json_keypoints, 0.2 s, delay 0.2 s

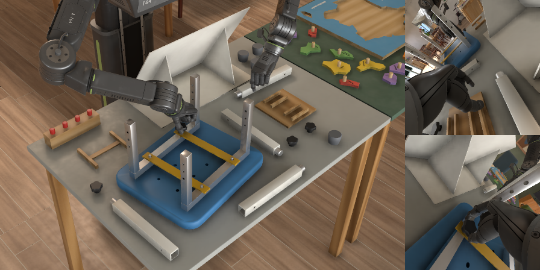R 410 -179 81, 0 0 -100, -26 96 0, 11, tips 0 23 105, 26 56 105, 5 38 59, -9 35 52, -18 34 47. L 414 158 70, 1 0 -100, -15 99 0, 23, tips 13 -15 105, 13 -64 105, 5 -36 62, -8 -34 55, -18 -33 50. Base. Camera 1412 -1036 1203, -55 52 -66, 68 73 1
{"right": {"points": [409.9, -178.8, 201.1, 414.2, -193.5, 81.1, 406.1, -163.6, 81.1], "thumb": [0.4, 23.1, 104.5], "index": [26.3, 55.9, 105.4], "middle": [5.1, 37.7, 59.0], "ring": [-8.6, 34.8, 51.7], "little": [-18.4, 34.1, 46.8]}, "left": {"points": [412.9, 158.1, 190.1, 410.3, 179.1, 70.0, 416.9, 136.7, 70.2], "thumb": [12.7, -14.6, 104.7], "index": [12.5, -63.8, 105.5], "middle": [5.3, -36.4, 61.9], "ring": [-8.2, -33.6, 55.5], "little": [-18.3, -33.2, 49.7]}, "base": [0.0, 0.0, 0.000]}

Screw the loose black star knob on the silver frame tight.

{"right": {"points": [410.0, -179.2, 200.8, 413.1, -189.6, 80.7, 407.3, -168.4, 80.8], "thumb": [17.3, 36.2, 99.5], "index": [16.0, 43.0, 100.5], "middle": [5.1, 37.7, 58.7], "ring": [-8.7, 34.8, 51.3], "little": [-18.1, 34.2, 46.6]}, "left": {"points": [413.0, 158.0, 190.1, 410.4, 179.2, 70.1, 417.0, 136.7, 70.1], "thumb": [13.0, -15.0, 104.5], "index": [12.4, -63.8, 105.5], "middle": [5.3, -36.8, 61.5], "little": [-18.0, -33.4, 49.0]}}
